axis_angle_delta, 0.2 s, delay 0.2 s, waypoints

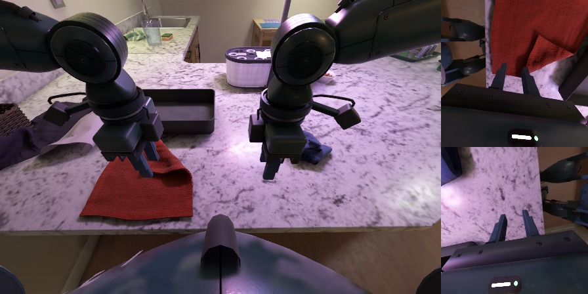R 321 -94 1017, 0 -2 -100, -100 3 0, 33. L 324 144 1018, 0 0 -100, 100 -3 0, 32. Base. Head 0 46. Camera 110 0 1287, 70 0 -72, 0 -100 0

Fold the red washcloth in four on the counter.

right position: 0.0 0.0 0.0
left position: 0.0 0.0 0.0
base: -0.6 3.3 -0.1
head: -0.4 -0.1
